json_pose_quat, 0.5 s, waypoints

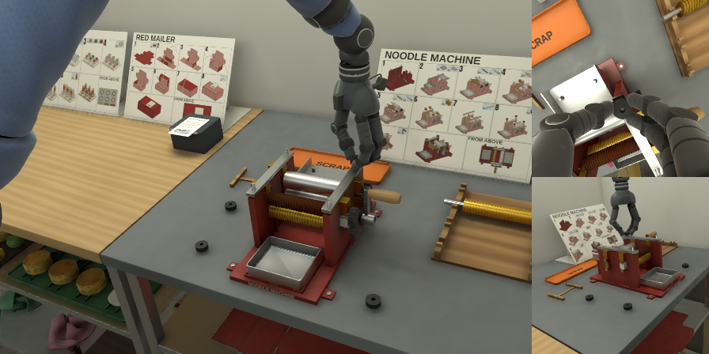R 475 -873 184, 0 0 -100, -89 -45 0, 17, tips 0 -20 176, 15 19 178, -15 20 178. Base. Camera -506 -666 760, 85 -1 -52, -7 -99 -11
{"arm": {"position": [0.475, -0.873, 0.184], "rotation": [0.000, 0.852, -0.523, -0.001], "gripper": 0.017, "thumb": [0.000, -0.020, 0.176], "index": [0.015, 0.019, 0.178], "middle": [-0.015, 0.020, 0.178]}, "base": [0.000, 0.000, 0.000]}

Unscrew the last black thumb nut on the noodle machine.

{"arm": {"position": [0.473, -0.872, 0.185], "rotation": [-0.002, 0.990, -0.140, 0.000], "gripper": 0.002, "thumb": [0.000, -0.010, 0.172], "index": [0.015, 0.011, 0.175], "middle": [-0.015, 0.011, 0.175]}}
